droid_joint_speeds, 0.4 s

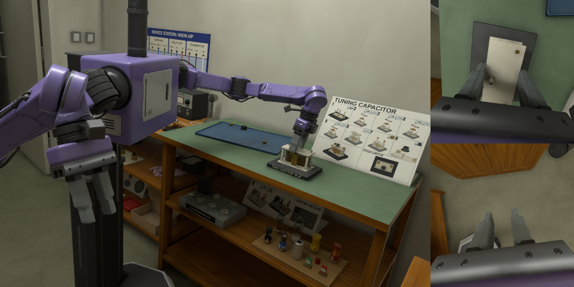R joints -49 47 -100 130 32 123 -29, 303 -551 200, 39 -14 -91, -33 -95 1, 31. L joints 76 43 109 68 30 132 132, 582 332 98, -17 6 -98, 38 92 -1, 55. Torso joints 754. Base. Camera 622 -971 511, -27 91 -32, 95 31 9

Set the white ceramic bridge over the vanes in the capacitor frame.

[0.00, 0.00, 0.00, 0.00, 0.00, 0.00, 0.00, 0.67, -0.02, 0.00, 0.00, 0.00, 0.00, -0.02, 0.01, 0.25, 0.000, 0.000, 0.000, 0.000]
